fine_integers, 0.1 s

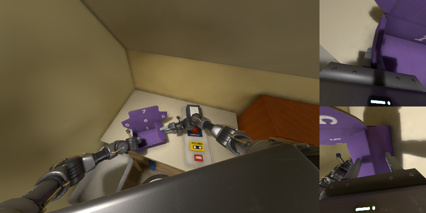R 492 -143 81, 21 83 -51, 2 -53 -85, 70. L 495 102 22, 48 3 -88, 5 -100 0, 9. Base. Camera 122 -18 876, 61 -15 -78, -24 -97 0
49215,-14307,8062,-21144,1026,-2340,7018,49533,10168,2163,-30271,-711,-7815,941,0,0,0

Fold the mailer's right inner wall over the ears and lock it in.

49363,-13591,7932,-23113,790,-2585,5521,49664,10078,1632,-30221,-799,-8171,784,-1,0,4
